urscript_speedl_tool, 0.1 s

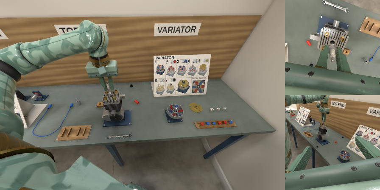R 332 210 73, -77 12 63, 56 -36 75, 110. L -158 301 358, 0 100 1, -99 0 -13, 20. Base. Camera 562, 0 70 71, 100 0 0

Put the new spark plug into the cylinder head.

speedl(in_tool([0.000, 0.000, 0.000, 0.00, 0.00, 0.00]), a=5) # right
rq_move(0) # right
speedl(in_tool([-0.002, -0.001, 0.025, 0.00, 0.00, 0.00]), a=5) # left
rq_move(254) # left
set_base([0.000, 0.000, 0.00])
